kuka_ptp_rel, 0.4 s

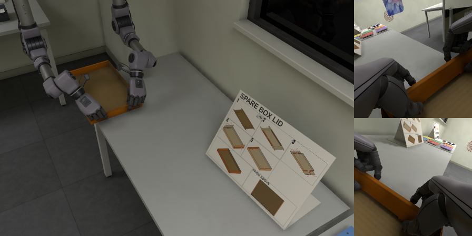R joints 1 0 82 -150 52 161, 473 -67 769, -6 33 -94, 97 23 2, 15, tips 16 24 125, 22 65 126, 5 43 73, -11 40 66, -27 38 59. L joints 0 0 84 -151 51 164, 469 69 769, -4 -33 -94, -98 19 -2, 14, tips 15 -25 125, 22 -65 126, 5 -43 73, -11 -40 66, -27 -38 59. Torso joints 499. Camera 1669 -353 1786, -66 37 -66, 49 87 0

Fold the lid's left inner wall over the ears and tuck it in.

R: PTP_REL {A1 -0.85, A2 -0.04, A3 -0.12, A4 1.97, A5 -2.67, A6 -1.91}
R: GRIP(0.0)
R: SET_thumb({thumb_x 1.0, thumb_y 10.3, thumb_z -1.9})
R: SET_index({index_x -0.3, index_y -5.9, index_z -1.7})
R: SET_middle({middle_x 0.0, middle_y -0.5, middle_z -1.7})
R: SET_ring({ring_x 0.0, ring_y -0.1, ring_z -1.7})
R: SET_little({little_x 0.0, little_y 0.0, little_z -2.3})
L: PTP_REL {A1 -0.61, A2 0.28, A3 -0.25, A4 2.31, A5 -2.17, A6 -2.51}
L: GRIP(0.0)
L: SET_thumb({thumb_x 0.4, thumb_y -2.7, thumb_z 0.1})
L: SET_index({index_x -0.2, index_y 2.8, index_z -0.2})
L: SET_middle({middle_x 0.0, middle_y 0.2, middle_z -1.9})
L: SET_ring({ring_x 0.0, ring_y 0.0, ring_z -2.1})
L: SET_little({little_x 0.1, little_y 0.0, little_z -1.9})
